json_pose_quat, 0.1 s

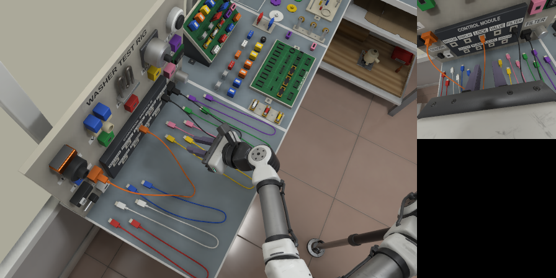R 760 180 207, 79 21 -57, 25 -97 0, 26. Camera 544 465 1095, 21 -34 -92, -72 -69 9
{"arm": {"position": [0.760, 0.180, 0.207], "rotation": [0.060, -0.879, -0.112, -0.459], "gripper": 0.026}}

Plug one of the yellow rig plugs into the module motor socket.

{"arm": {"position": [0.767, 0.137, 0.181], "rotation": [0.056, -0.880, -0.107, -0.459]}}
